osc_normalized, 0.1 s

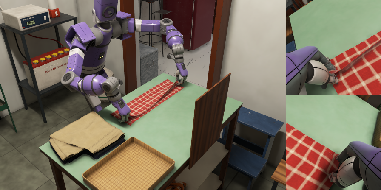R 567 -333 826, -34 10 -94, 94 4 -34, 0, tips 15 48 122, 21 58 126, 4 56 124, -13 52 121. L 578 183 828, -34 -10 -93, -94 3 34, 0, tips 16 -50 124, 22 -65 126, 4 -59 126, -12 -51 120. Base. Camera 1478 -1181 1766, -56 63 -54, 76 65 -2

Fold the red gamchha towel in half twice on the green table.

[0.000, 0.000, 0.000, -0.006, -0.014, 0.000, 1.00, -0.002, -0.018, 0.008, 0.002, 0.013, 0.004, -0.001, 0.006, 0.005, 0.000, 0.013, 0.003, 0.000, 0.000, 0.000, 0.002, -0.015, 0.000, 1.00, -0.006, 0.046, 0.027, 0.002, -0.017, 0.009, 0.000, -0.009, 0.004, 0.000, -0.013, 0.003, 0.000, 0.000, 0.000]
